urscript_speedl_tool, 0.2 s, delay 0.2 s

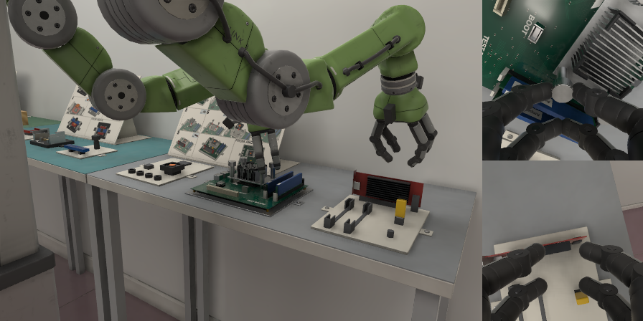R 338 173 741, 30 90 30, 71 0 -71, 30, tips 18 -23 147, 18 23 147, -18 23 147, -18 -23 147. L 72 238 871, 21 98 -1, 5 0 100, 13, tips 19 14 146, 18 -15 146, -18 -5 145, -18 4 145. Base. Camera 1192, 0 25 97, 100 -1 0

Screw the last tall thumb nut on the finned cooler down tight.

speedl(in_tool([0.001, 0.001, 0.002, 0.00, 0.00, 0.00]), a=5) # right
rq_move(195) # right
set_thumb([0.000, 0.000, 0.000]) # right
set_index([0.000, 0.000, 0.000]) # right
set_middle([0.000, 0.000, 0.000]) # right
set_ring([0.000, 0.000, 0.000]) # right
speedl(in_tool([0.000, -0.022, -0.001, 0.26, 0.00, 1.25]), a=5) # left
rq_move(255) # left
set_thumb([0.000, 0.000, 0.000]) # left
set_index([0.000, 0.000, 0.000]) # left
set_middle([0.000, 0.000, 0.000]) # left
set_ring([0.000, 0.000, 0.000]) # left
set_base([0.000, 0.000, 0.00])
